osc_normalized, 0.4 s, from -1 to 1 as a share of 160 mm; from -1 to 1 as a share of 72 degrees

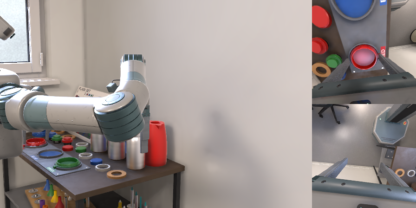R 397 -389 260, 0 0 -100, 0 100 0, 128. L 381 576 38, -1 17 -98, -100 -5 0, 115. Base. Camera -243 -1421 626, 57 80 -19, 82 -58 2

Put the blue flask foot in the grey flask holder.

[0.000, 0.000, 0.000, 0.000, 0.000, 0.000, -1.00, 0.082, 0.168, 0.186, -0.059, 0.009, -0.242, -0.80, 0.000, 0.000, 0.000]
